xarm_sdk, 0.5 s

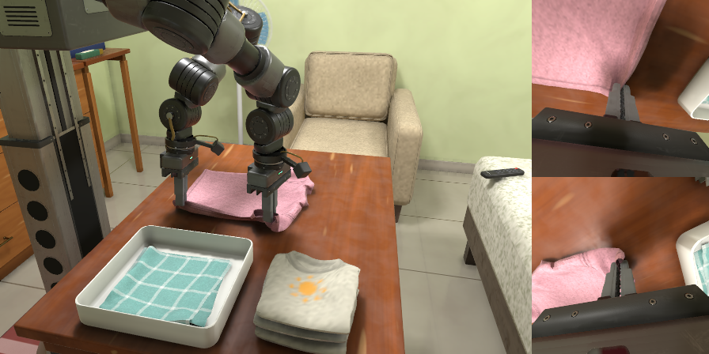R 520 -147 44, 0 -1 -100, -28 -96 1, 4. L 296 -104 34, -4 -13 -99, 3 -99 12, 3. Camera 677 -901 510, -19 88 -44, 98 21 0
right.set_servo_cartesian([520.2, -146.6, 44.0, 179.3, -0.2, -16.3])
right.set_gripper_position(30)
left.set_servo_cartesian([296.0, -104.1, 33.6, 172.9, 2.6, 1.4])
left.set_gripper_position(25)

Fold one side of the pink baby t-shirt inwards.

right.set_servo_cartesian([519.7, -121.9, 69.0, 178.3, -0.2, -10.0])
right.set_gripper_position(47)
left.set_servo_cartesian([295.8, -94.9, 44.7, 169.2, 3.0, 1.3])
left.set_gripper_position(48)
